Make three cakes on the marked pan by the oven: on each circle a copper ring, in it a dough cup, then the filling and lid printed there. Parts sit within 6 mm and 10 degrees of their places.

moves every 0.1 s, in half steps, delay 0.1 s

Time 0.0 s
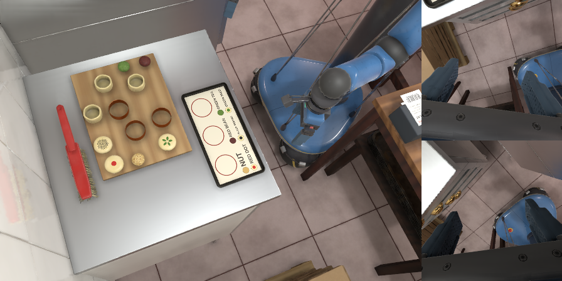C567 R542753476490599493521509597094e612722519 L590753367490599492513509599094e655723417

hold
B503497506
B510491521
B517483539
B522479548
B522480546
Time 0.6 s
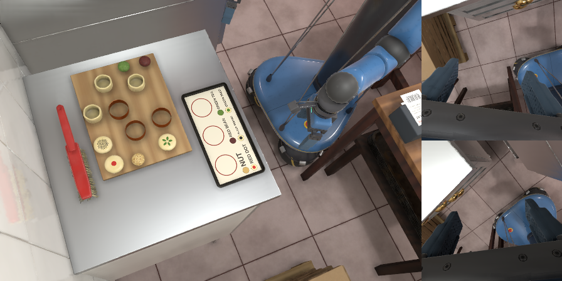C567 R538753467490599493513509599094e605722517 L595753363490599492505509599094e655723418

B516486533
B507494516
B505498510
B511496518
B519493530
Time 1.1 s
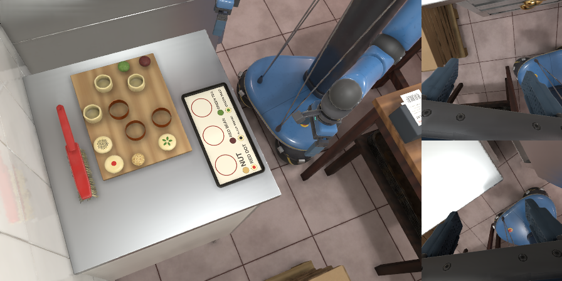C567 R532753457491599492503509600094e593722512 L598753358491599491495509599094e653723419

B524490537
B526490537
B522491530
B514494519
B505498509
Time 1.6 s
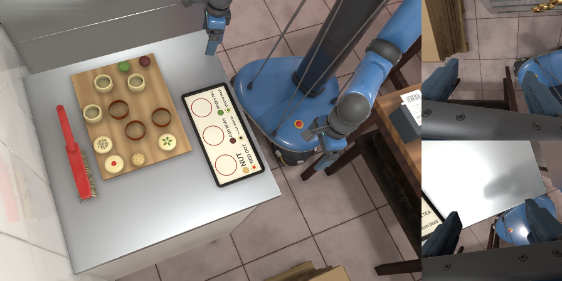C567 R523754438493599491491508599094e579722501 L601754348493599490483509598094e650723416

B504500507
B511499513
B520497521
B527497526
B530496527
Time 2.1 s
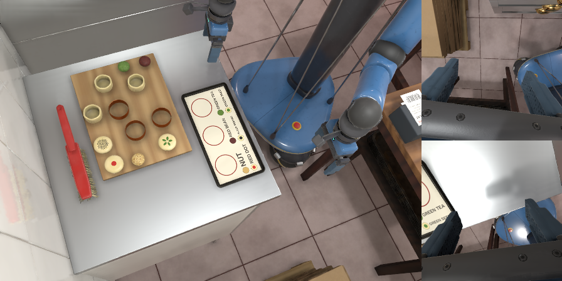C567 R524752429492599490485509598094e574722495 L607753344492599489478509597094e649723414

B529496526
B524497523
B516499517
B507499509
B503500504
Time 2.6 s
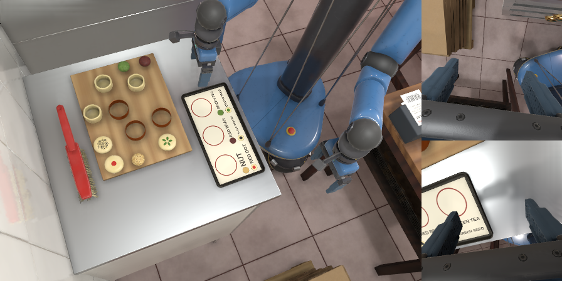C567 R517754410494599490477508597094e562722480 L607754332494599489470509595094e645723406

R501498504 B506500505
B514500510
B522499515
B528499519
B531499521
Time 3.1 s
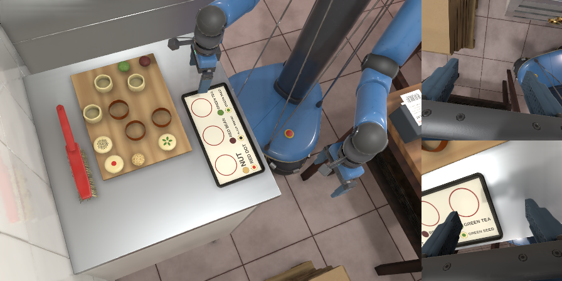C567 R516753402494599489474509596094e559722474 L608753327494599488466509594094e643723403

B531500521
B528500519
B524499517
L504496505 B519499514
B512500510
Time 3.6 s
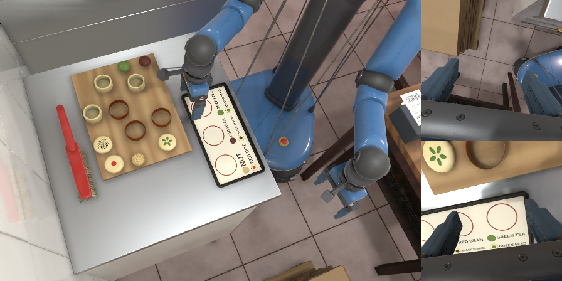C567 R511753381495599489467508594094e548722456 L609754314495599488459509591094e638723392

B505500504
hold
hold
hold
hold
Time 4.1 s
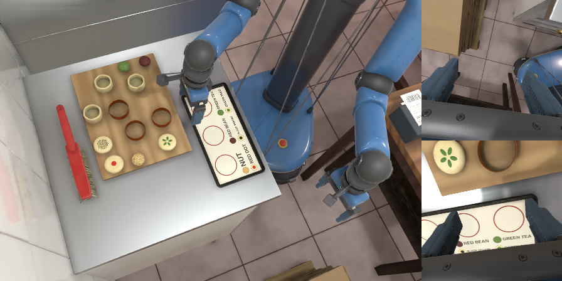C567 R511753379495599489465509593094e547722452 L610753312495599488458509590094e638723390

hold
hold
hold
hold
hold
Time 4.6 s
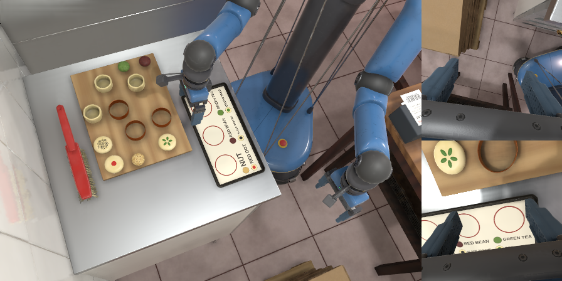C567 R511753378495599489465509593094e547722452 L609754312495599488458509590094e638723390

R488498501496500505478
R471498502492498509500
R446500501486496518500
R421498502480494527500
R401496505478492537500
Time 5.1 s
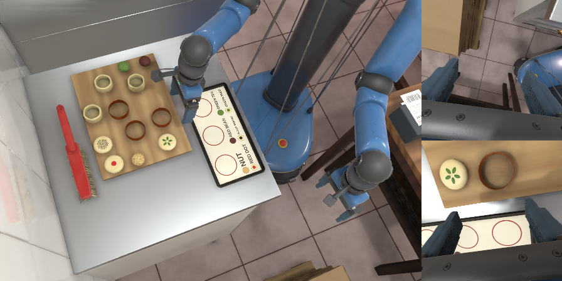C567 R502753378485597481462512592086e547723455 L609754312495599488458509590094e638723390

R386494506477490545500
R380492508480490550500
R382492506484490552500
R395492507489490548500
R411492505493490543500
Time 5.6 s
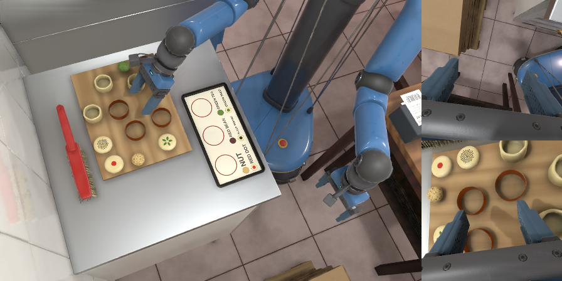C567 R471752380450578462449509585072e548725463 L609753312495599488458509590094e638723390

R438494504495494534500
R462496503498496521500
R482498503
R496498501500500503500
hold
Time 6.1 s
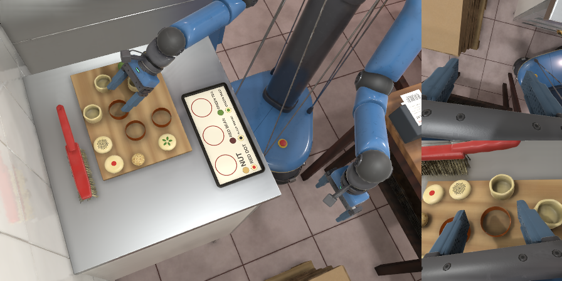C567 R459751381437565457444500583072e548725465 L609753312495599488458509590094e638723390

hold
R495510496
R490524493498500501500
R487542492
R488554491
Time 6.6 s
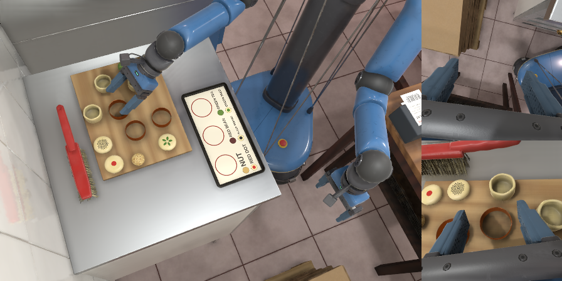C567 R457754380437564457444500583072e547725465 L609753312495599488458509590094e638723390

R494546495
R499530498
R500514500
hold
hold
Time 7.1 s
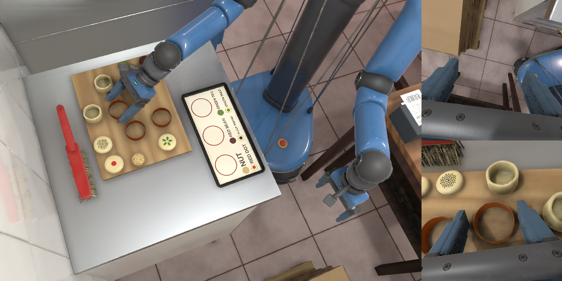C567 R456764379437564457444500583072e546725464 L609753312495599488458509590094e638723390

R501498502500500500483
hold
R500500500
hold
hold
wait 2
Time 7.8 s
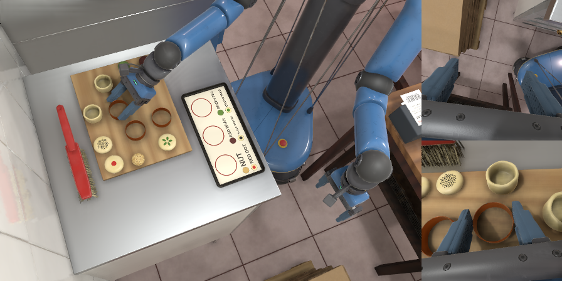C567 R456763379437564457444500583058e546725464 L609753312495599488458509590094e638723390

hold
R504488502
R512476503
R538468504500504500500
R566466508500506500500
R584474512500508500500
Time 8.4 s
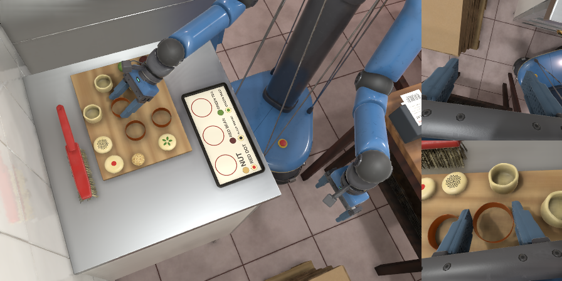C567 R460759379436564458445500584058e549725465 L609753312496599488458509590094e638723390

R591482511500508500500
R594490512500508500500
R594496512500508500500
R594500512500508500500
R594502512499508498500
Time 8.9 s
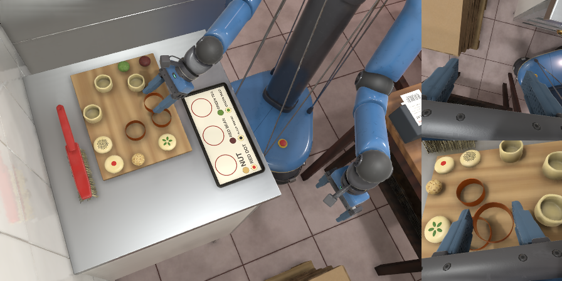C567 R485754382433564463452500587058e558727476 L609753312495599488458509590094e638723390

R597508512499508498500
R596512510502508499500
R588518511502508499500
R577524509500508500500
R552526506
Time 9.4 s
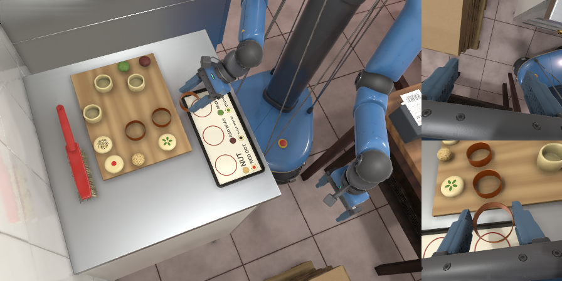C567 R510757386430564468459500591058e560727484 L609753312495599488458509590094e638723390

R530524503
R511514502
hold
hold
hold
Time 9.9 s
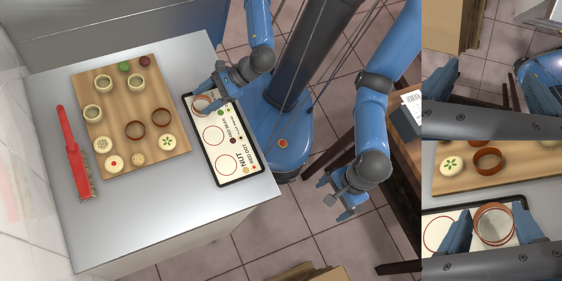C567 R518761387430564470460500592058e559727485 L609753312495599488458509590094e638723390

R502506499500502500500
R502514499
R500516500
R500514500500500500514
hold
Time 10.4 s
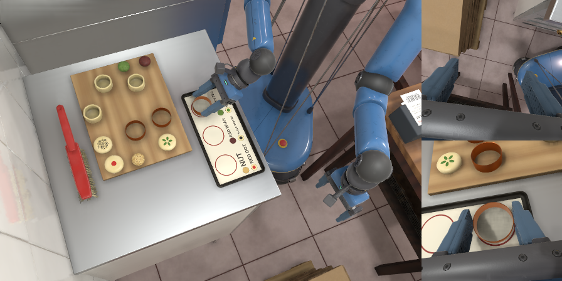C567 R518764387429564470461500592058e559727484 L609753312495599488458509590094e638723390

hold
R501500502
hold
hold
hold
R500484500
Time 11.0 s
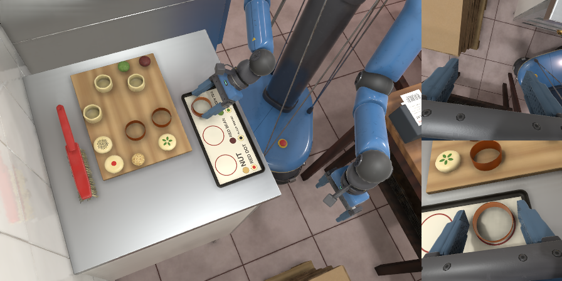C567 R518765387429564470461500592072e559727484 L609753312495599488458509590094e638723390

R496470498500498500500
R472460489502488499500
R444458479502478499500
R426470471500470497500
R417486467500466497500
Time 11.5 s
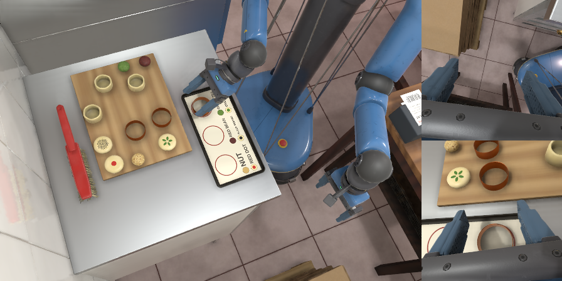C567 R510756383434565463451500587072e560727484 L609753312495599488458509590094e638723390

R417496467502468499500
R426502471502470499500
R443504478500476500500
R465506487500484500500
R485504494
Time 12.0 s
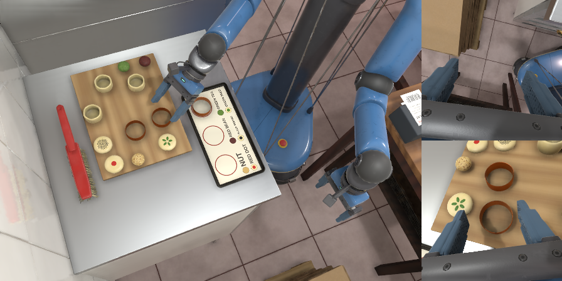C567 R491756376447567447429500571072e559727477 L609754312495599488458509590094e638723390

hold
hold
hold
hold
R495514496
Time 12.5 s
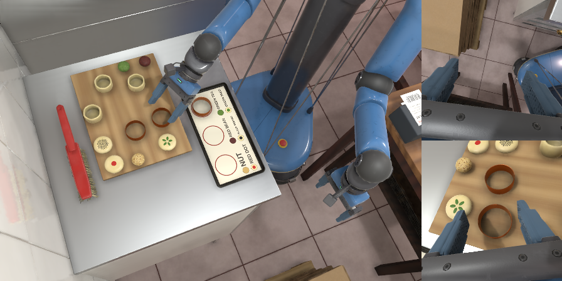C567 R490756375448567446428500570072e558727476 L609753312495599488458509590094e638723390

R492528493
R494532495
R498528497
R500516500
R501506502
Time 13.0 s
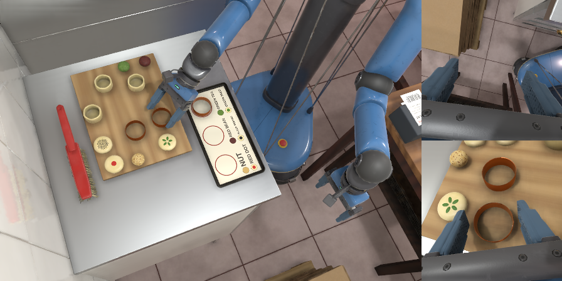C567 R488763374448567447428500570072e558727475 L609753312495599488458509590094e638723390

hold
R500500500500500500483
hold
hold
hold
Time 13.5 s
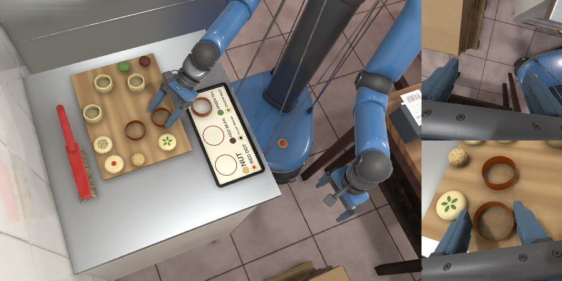C567 R489764374448567447428500570058e558727475 L609753312495599488458509590094e638723390

hold
hold
R513494498
R531488491
R560486483
R585486476
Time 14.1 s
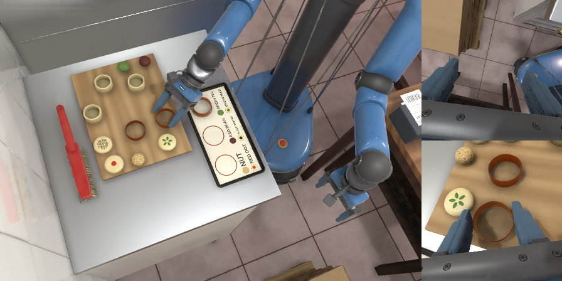C567 R493762373448567447428500570058e558727476 L609753312495599488458509590094e638723390

R600488472
R604490472
R602494473
R595498473
R567506479
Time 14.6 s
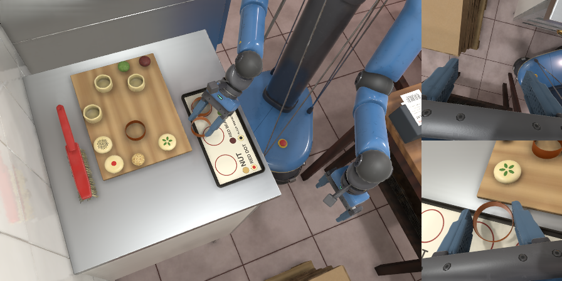C567 R521760365448567447428500570058e559727476 L609753312495599488458509590094e638723390

R540512487
R518510494
hold
hold
hold
R501506502
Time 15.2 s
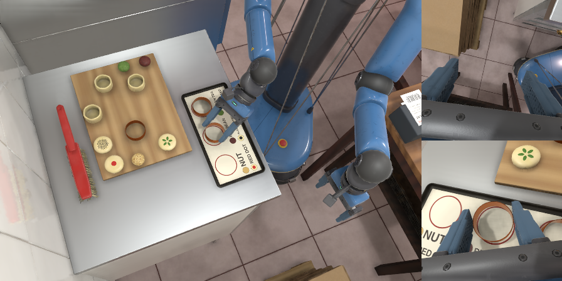C567 R528761363448567447428500570058e559727474 L609753312495599488458509590094e638723390

R501514502
R500516500
R498512501500500500514
R498506501
hold
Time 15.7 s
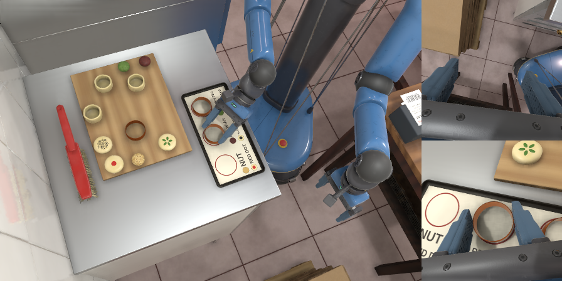C567 R528764363448567447428500570058e559727474 L609753312495599488458509590094e638723390

hold
hold
hold
hold
hold
R500486500
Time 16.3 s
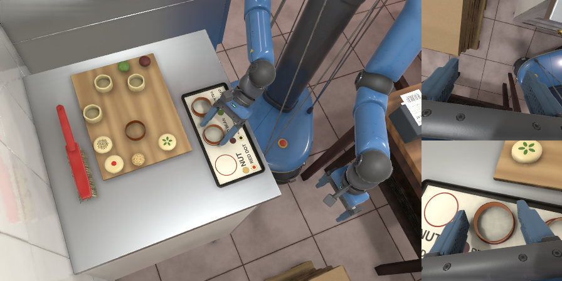C567 R528765363448567447428500570072e559727474 L609753312495599488458509590094e638723390

R496470501
R468456501498502501500
R438452501
R416462501500502500500
R401478502498504501500
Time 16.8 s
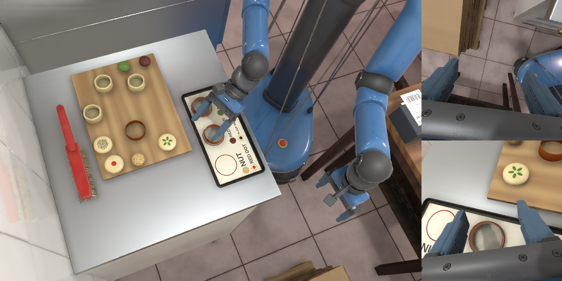C567 R519755363448566447429500570072e559727474 L609753312495599488458509590094e638723390

R396488501
R395496504500504503500
R397500503
R398506502498504501500
R401510502
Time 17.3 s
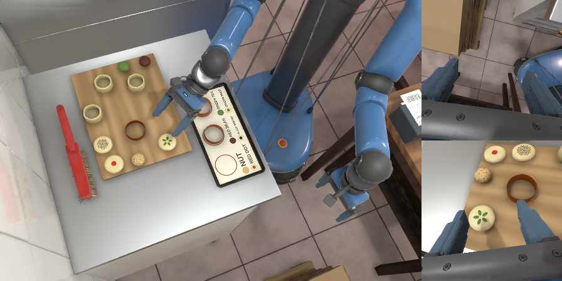C567 R490753364445565448431500572072e555726468 L609753312495599488458509590094e638723390

R408512504500502503500
R432510503500502503500
R458508501498502501500
R483504500
R496500501
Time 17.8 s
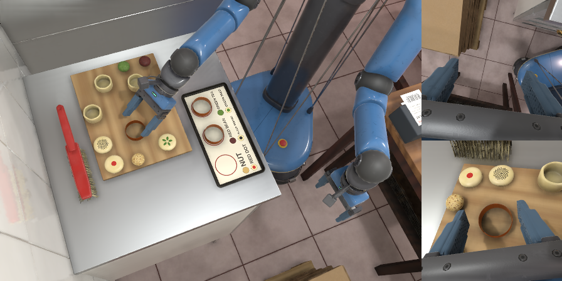C567 R471756364444564448432500574072e548725462 L609753312495599488458509590094e638723390

hold
hold
R496514495
R491528492
R492532493
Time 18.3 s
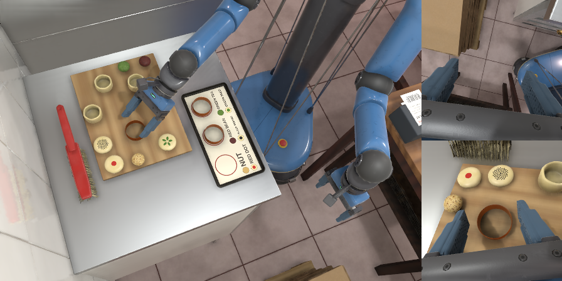C567 R471758363443564448432500574072e548725461 L609753312495599488458509590094e638723390

R496528498
R500516500
hold
hold
R500498500500500500483
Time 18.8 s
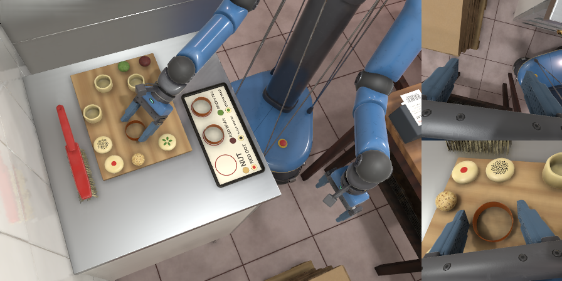C567 R470763363443564448432500574072e547724460 L609753312495599488458509590094e638723390

hold
hold
hold
hold
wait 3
R506486498
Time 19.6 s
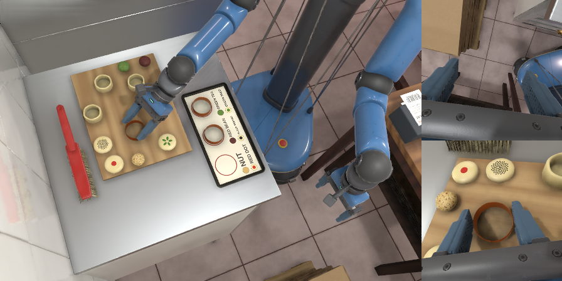C567 R470763363443564448432500574058e547724460 L609753312495599488458509590094e638723390

R516474495
R545470486
R575472476
R591480468
R597488466500498500500
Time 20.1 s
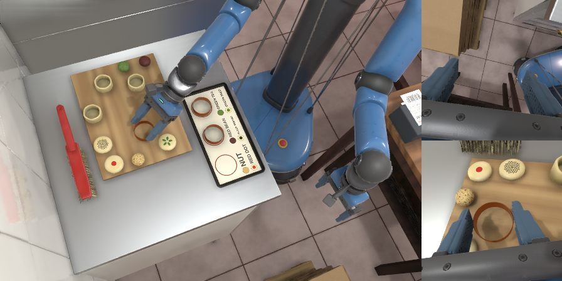C567 R479757360443564448433500574058e550725461 L609753312496599488458509590094e638723390

R599494465
R599498465
R597500466500498500500
R599504468
R600506467
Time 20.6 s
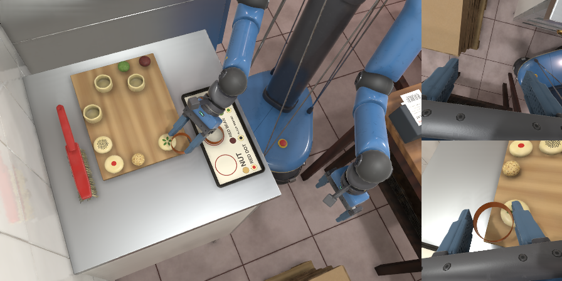C567 R507756350444564448432500573058e555725459 L609753312495599488458509590094e638723390

R597508466
R594512469
R587516472500498500500
R563518480
R536516488
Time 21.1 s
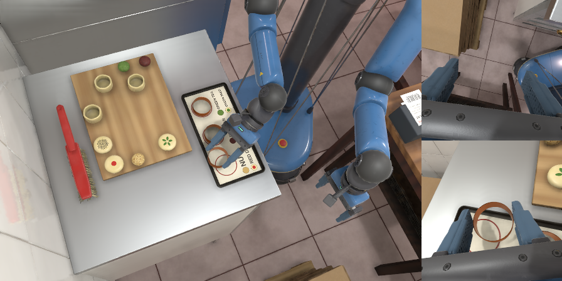C567 R533759342444564447431499573058e561723452 L609753312495599488458509590094e638723390

R515510494
hold
hold
hold
hold
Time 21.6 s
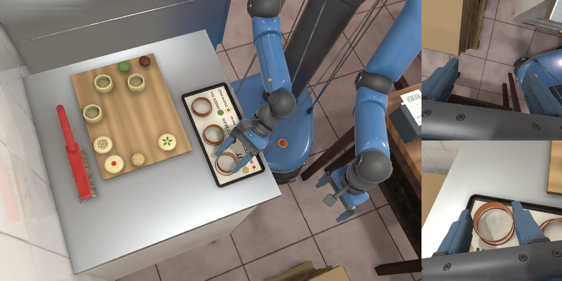C567 R538761340444564447431500572058e562723450 L609753312495599488458509590094e638723390

R501506502
R501512502
R501516502
R500514500499500498514
hold
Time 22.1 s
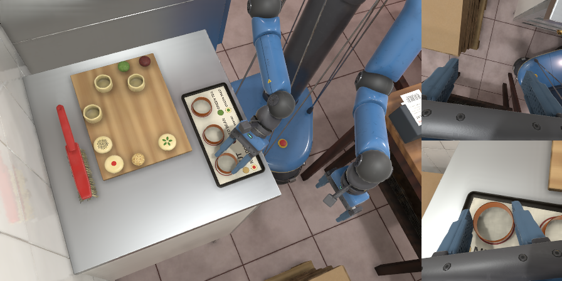C567 R538764340444564447431500572058e562723450 L609753312495599488458509590094e638723390

hold
hold
hold
hold
R498484501
R494468505
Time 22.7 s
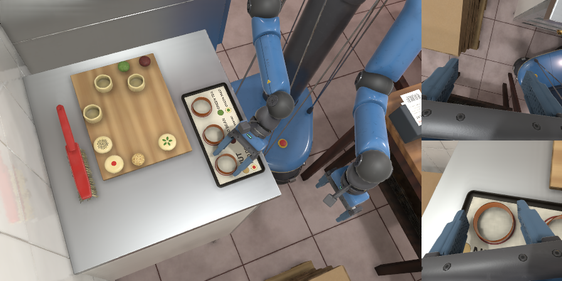C567 R538764340445564447431500572072e562723451 L609753312495599488458509590094e638723390

R468460521500504500500
R440460540502506499493
R420470553502508499500
R409480559500512500500
R406486561501512502500
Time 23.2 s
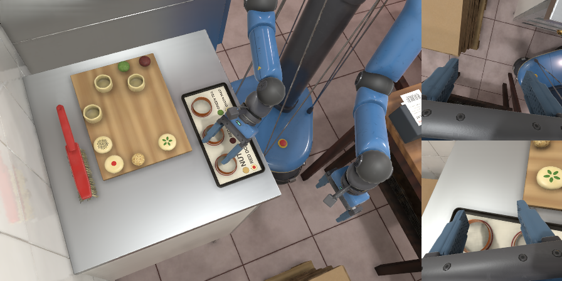C567 R526755347443565449434500575072e559724457 L609754312495599488458509590094e638723390

R406490561501512502500
R407494560500512500500
R407496560500512500500
R407498560501510502500
R407500560500510503500
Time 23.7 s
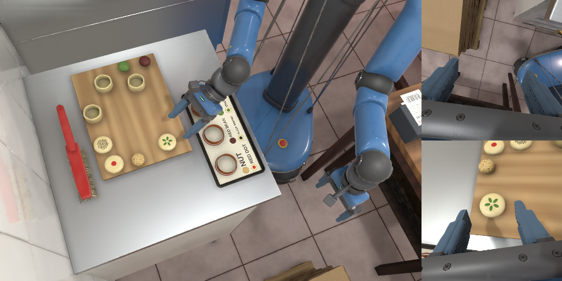C567 R500753364438565456443500582065e556726467 L609753312495599488458509590094e638723390

R407500563500512500500
R409500562500512500500
R407504560500512500500
R407506560500512500500
R407504560501512502500
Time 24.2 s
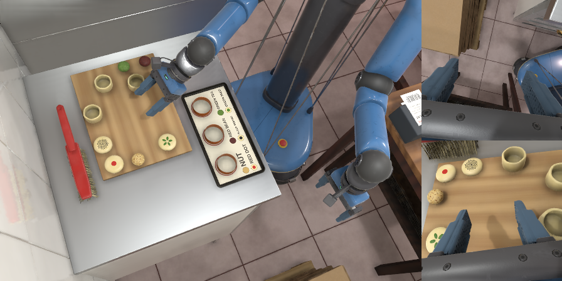C567 R474753381434565463451500587065e554726470 L609753312495599488458509590094e638723390

R409506562501512502500
R412508559500510500500
R418508554500510500500
R439506541500508500500
R459504526501506502500
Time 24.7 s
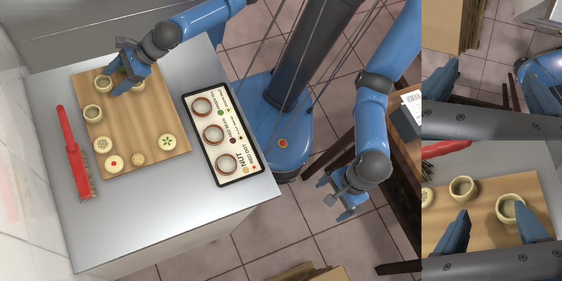C567 R450755397431565470460500592065e549726469 L609753312495599488458509590094e638723390

R481502512
hold
hold
hold
hold
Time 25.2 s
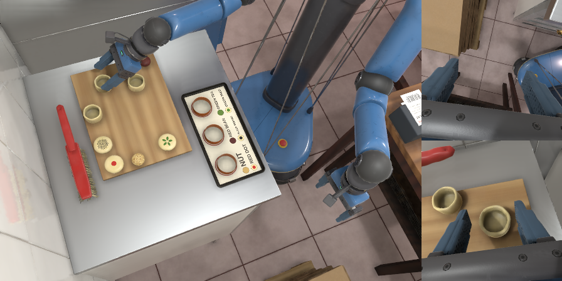C567 R444756401429565472463500593065e547726468 L609753312495599488458509590094e638723390

R494508499
R490516497
R490518497
R496518498
R499512498
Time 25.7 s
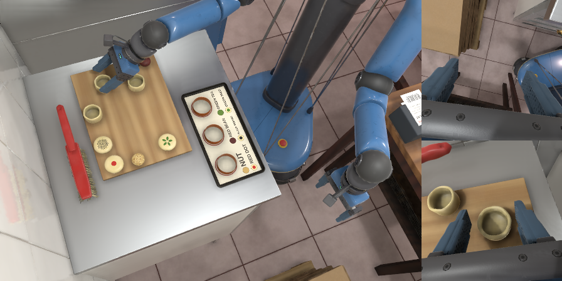C567 R443759400429565472463500593065e546725467 L609753312495599488458509590094e638723390

hold
R501498502
R501498502499500498480
hold
R500500500500500500500
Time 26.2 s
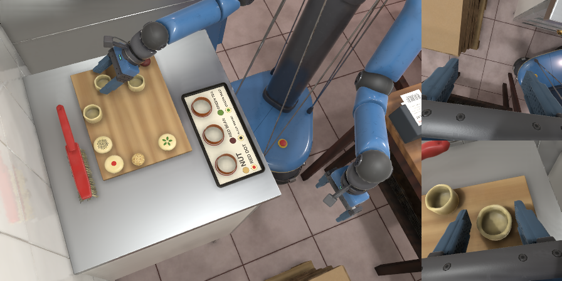C567 R443760400430565471463500593065e546725467 L609753312495599488458509590094e638723390

R500500500
hold
hold
hold
hold
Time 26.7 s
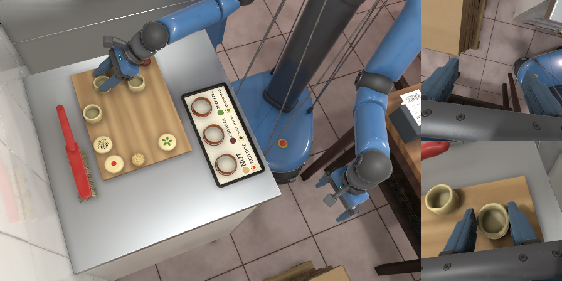C567 R443761400430565472463500593047e546725467 L609753312495599488458509590094e638723390

R503486500
R509470498
R535458493
R564454489
R584460485
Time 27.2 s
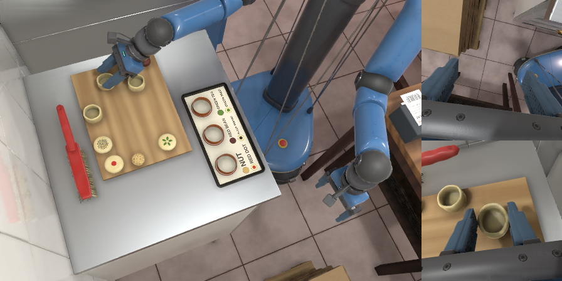C567 R448754399430565471462500593046e548726468 L609753312496599488458509590094e638723390

R594472484
R598482484500498500500
R600490482
R601496481
R600498482
